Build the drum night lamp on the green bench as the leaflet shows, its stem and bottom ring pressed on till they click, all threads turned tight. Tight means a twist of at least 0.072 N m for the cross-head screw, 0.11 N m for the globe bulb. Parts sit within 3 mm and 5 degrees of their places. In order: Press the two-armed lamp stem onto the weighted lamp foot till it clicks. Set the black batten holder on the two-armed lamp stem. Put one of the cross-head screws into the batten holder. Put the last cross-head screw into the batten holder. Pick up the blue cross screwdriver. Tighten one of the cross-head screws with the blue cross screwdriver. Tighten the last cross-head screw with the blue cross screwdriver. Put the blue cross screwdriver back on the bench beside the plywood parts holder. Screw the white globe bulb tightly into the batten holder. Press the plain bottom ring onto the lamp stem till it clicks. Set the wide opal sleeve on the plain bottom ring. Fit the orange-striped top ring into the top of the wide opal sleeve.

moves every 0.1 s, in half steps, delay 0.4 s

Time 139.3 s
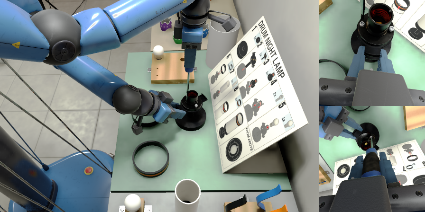C552 R515629389497600501511499599030e450572345 L508672378561571536550500414028e410604399

R500506500500586500500
R500506500500586500500
R500506500500586500500
R500506500501586498500
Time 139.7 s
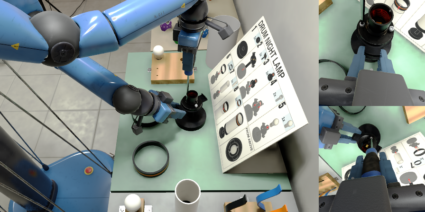C552 R515632389499600501537499593030e449573345 L508672378561571536550500414028e410604399

R500504500501586498500
R502504501503586499500
R502504501502584501500
R502502501501586498500
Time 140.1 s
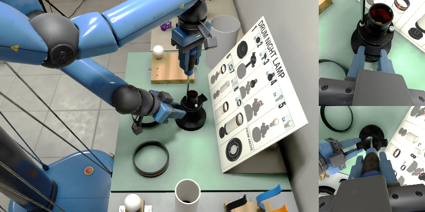C552 R515633389500600502586499552030e448574344 L508672378561571536550500414028e410604399

R502502501501586498500
R502502501501586498500
R502502501501586498500
R502502501501586498500
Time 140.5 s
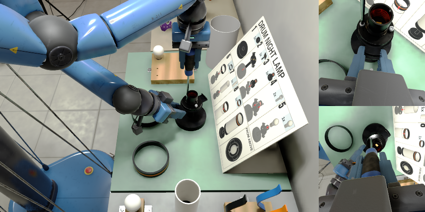C552 R515633389501600502599499489030e448575344 L508672378561571536550500414028e410604399

R502502501501586498500
R502502501501586498500
R502502501501586498500
R502502501501586498500
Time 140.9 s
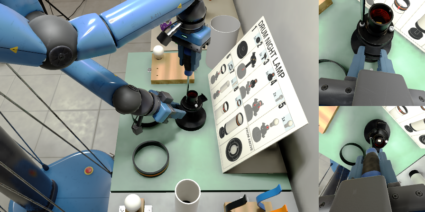C552 R515633389502600500572499431030e447575344 L508672378561571536550500414028e410604399

R500502500501586498500
R500502500499586497500
R502502501499588497500
R503502499501588498500
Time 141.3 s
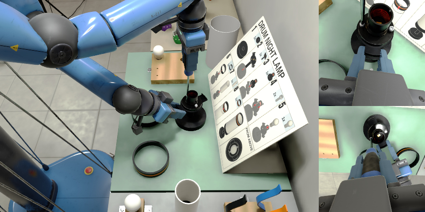C552 R515633389502600499516499401030e448574345 L508672378561571536550500414028e410604399

R501502498501588498500
R501502498501588498500
R501502498499588497500
R500502500499588497500
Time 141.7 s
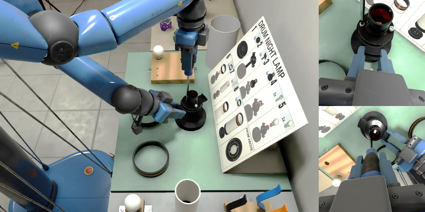C552 R515633389501600497453498411030e448573346 L508672378561571536550500413028e410604399

R500502500499588497500
R502502501500590500500
R501502498500584500500
R501502498500554500500
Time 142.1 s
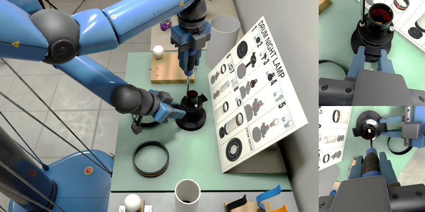C552 R515633389500600497409499457030e449572346 L508672378561571535549500413028e410604399

hold
hold
hold
hold
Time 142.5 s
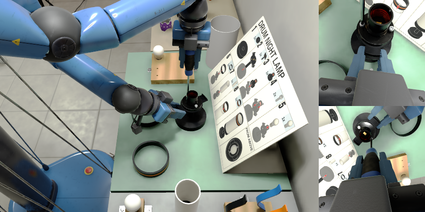C552 R515633389499600498402499519030e449572346 L508672378562571535549500413028e410604399

R498492499
R498480499500496500500
R500466500498454499500
R500460500498410499500
R497468501499390502500
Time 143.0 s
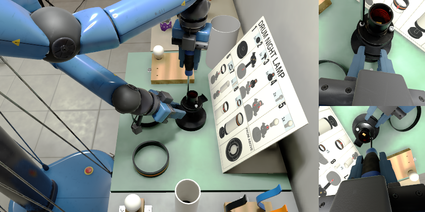C552 R515633389498600498404499526029e449572346 L508672378562571535549500413028e410604399

R500476500499388502500
R502480501500386500500
R500486500500386500500
R500488500500386500500
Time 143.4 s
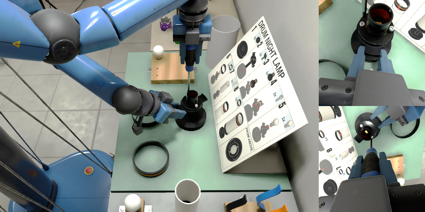C552 R515627389500600498400500492029e449573346 L508672378561570536551501414028e410604399

R501490498499386502500
R505492496500388500500
R506494492500388500500
R506496488498386499500
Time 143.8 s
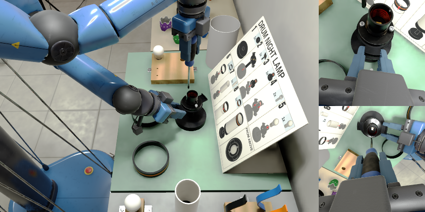C552 R515623389502600498442499418029e448573345 L508672378561570536551501414028e410604399

R508498484498386499500
R509500482500386500500
R511500483499386502500
R511498483500386500500
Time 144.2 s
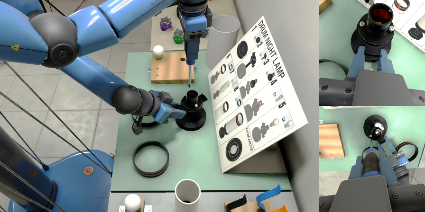C552 R516621388503600500525499403029e448574344 L508672378561570536551501414028e410604399

R509498482500386500500
R509500482498386499500
R509500482498386499500
R508502484500386500500
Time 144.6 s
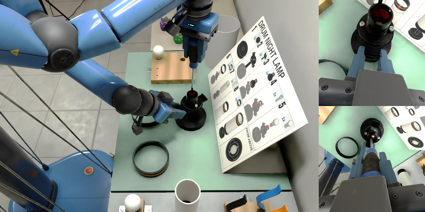C552 R518621384502600502594499467029e450574342 L508672378561570536551501414028e410604399

R506506488500388500500
R505508491500386500500
R503506495500394500500
R501502498500434500500
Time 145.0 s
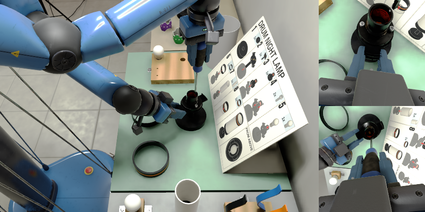C552 R520621380500600502591499542029e451574340 L508672378561570536551501414028e410604399

hold
hold
R500500500500500500500
hold
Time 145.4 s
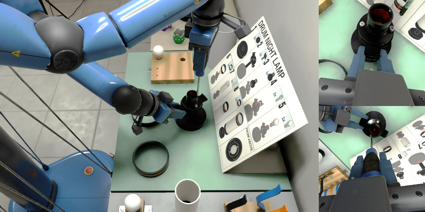C552 R521623378498600501529499596029e452572339 L508672378561570536551501414028e410604399

R500502500
R498516499
R498530499
R498532499
R500526500
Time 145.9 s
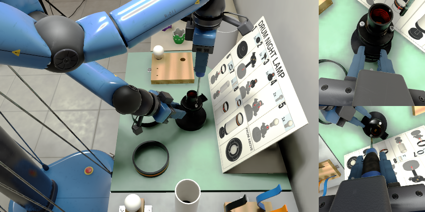C552 R522623378498600501520499598029e453572340 L508672378561570536551501414028e410604399

R500518500
R499512502
R499508502
R500506500
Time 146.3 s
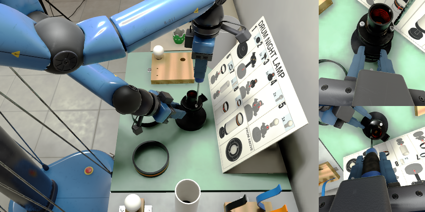C552 R521629378498600501520499598029e452573339 L508672378561570536551501414028e410604399

R500508500500498500500
hold
hold
R498508499501550498500
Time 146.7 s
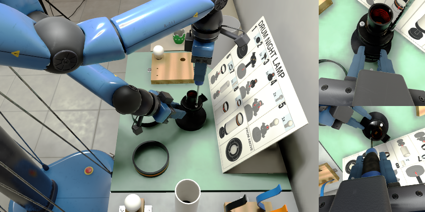C552 R521631378498600501520499598029e452573339 L508672378561570536551501414028e410604399

R498510499501600498500
R500510500500616500500
R502508501500616500500
R500508500500616500500
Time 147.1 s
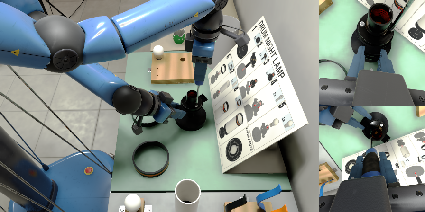C552 R522631378498600501524499597029e453572340 L508672378561570536551501414028e410604399

R500508500501616498500
R500508500501616498500
R500508500501618498500
R502508501501618498500
